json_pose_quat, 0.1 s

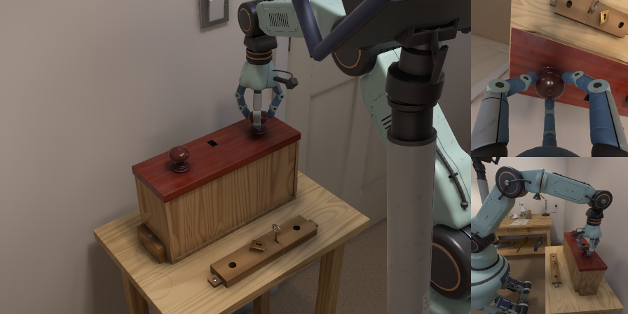R 568 -73 979, 0 0 -100, 23 97 0, 47, tips 0 -31 147, 27 16 147, -27 16 147. Base. Camera -321 671 1673, 65 -49 -58, -61 -79 -1
{"arm": {"position": [0.568, -0.073, 0.979], "rotation": [0.001, -0.117, -0.993, 0.001], "gripper": 0.047, "thumb": [0.000, -0.031, 0.147], "index": [0.027, 0.016, 0.147], "middle": [-0.027, 0.016, 0.147]}, "base": [0.000, 0.000, 0.000]}

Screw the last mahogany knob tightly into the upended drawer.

{"arm": {"position": [0.568, -0.073, 0.980], "rotation": [0.001, -0.031, -1.000, 0.001], "gripper": 0.029, "thumb": [0.000, -0.023, 0.144], "index": [0.017, 0.010, 0.143], "middle": [-0.017, 0.010, 0.143]}}
